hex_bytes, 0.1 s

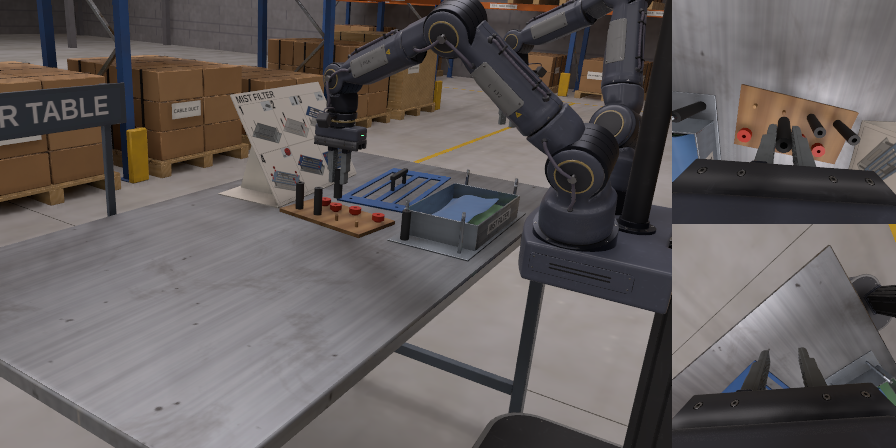R 513 299 1828, 0 100 0, 39 0 -92, 38. L 24 376 1403, 0 100 0, -85 0 53, 19. Base. Camera 491, 2 33 94, 100 -5 0

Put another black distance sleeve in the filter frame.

800800800800800800A7B7F67E57A9800800800EB2800800800
